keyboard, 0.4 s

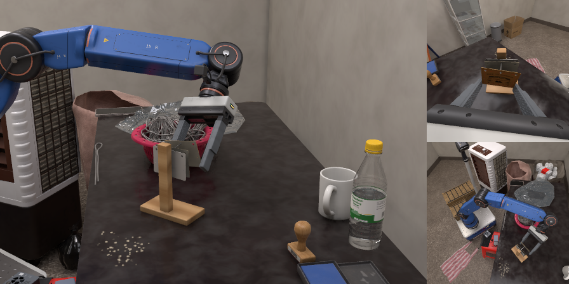R -58 460 1140, -31 68 -67, -81 17 56, 87. Camera 564, 0 34 94, 100 0 0

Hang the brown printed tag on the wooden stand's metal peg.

> a1 s3 x4
